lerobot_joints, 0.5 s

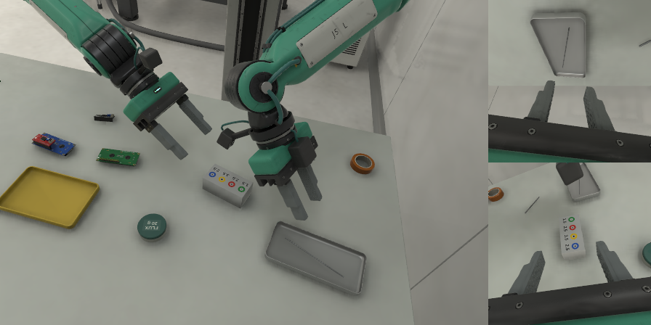R joints 72 38 -86 92 -82 31 -28, 675 -35 99, 30 77 -57, 93 -36 0, 70. L joints 97 10 -123 63 74 -82 -61, 784 180 108, 32 56 -77, -88 48 -2, 40. Torso joints 633. Camera 1122 74 552, -67 -1 -74, -13 99 10
{"right_j1.pos": 71.5, "right_j2.pos": 38.1, "right_j3.pos": -86.1, "right_j4.pos": 92.3, "right_j5.pos": -81.9, "right_j6.pos": 30.7, "right_j7.pos": -28.4, "right_grip.pos": 64, "left_j1.pos": 97.4, "left_j2.pos": 9.7, "left_j3.pos": -122.7, "left_j4.pos": 63.3, "left_j5.pos": 73.8, "left_j6.pos": -81.9, "left_j7.pos": -60.6, "left_grip.pos": 36, "t1.pos": 633.1}

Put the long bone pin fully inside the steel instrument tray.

{"right_j1.pos": 71.5, "right_j2.pos": 38.1, "right_j3.pos": -86.1, "right_j4.pos": 92.2, "right_j5.pos": -81.9, "right_j6.pos": 30.7, "right_j7.pos": -28.4, "right_grip.pos": 64, "left_j1.pos": 98.7, "left_j2.pos": 9.7, "left_j3.pos": -122.1, "left_j4.pos": 65.4, "left_j5.pos": 74.4, "left_j6.pos": -83.8, "left_j7.pos": -59.8, "left_grip.pos": 36, "t1.pos": 633.7}
